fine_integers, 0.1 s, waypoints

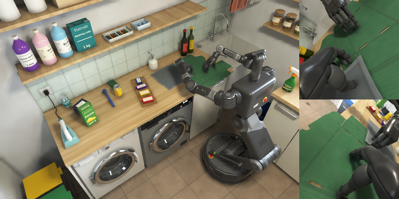R 546 -157 15, 0 2 -100, -1 100 2, 96, tips 15 -12 123, 21 106 124, 5 106 125, -13 107 122, -28 104 102. L 632 56 20, 7 -3 -100, -1 100 -3, 50, tips 15 -14 124, 24 -79 126, 6 -79 125, -10 -40 66, -21 -39 59. Base. Camera -590 1220 1401, 61 -35 -72, -56 -82 -8
54573,-15703,1541,-155,31376,236,9600,1491,-1207,12305,2111,10565,12424,455,10601,12450,-1255,10669,12163,-2816,10436,10223,63200,5630,1997,-144,30724,-531,5001,1479,-1421,12440,2380,-7930,12559,598,-7914,12536,-988,-4016,6593,-2099,-3886,5921,0,0,0

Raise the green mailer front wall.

54285,-15786,651,101,31426,8,9600,1492,-1200,12307,2113,10562,12425,393,10631,12533,-1256,10666,12164,-2816,10434,10224,63305,5674,1732,-257,30785,-512,5033,1492,-1371,12439,2369,-7987,12559,606,-7929,12528,-1003,-4040,6643,-2073,-3885,5921,9,-41,4
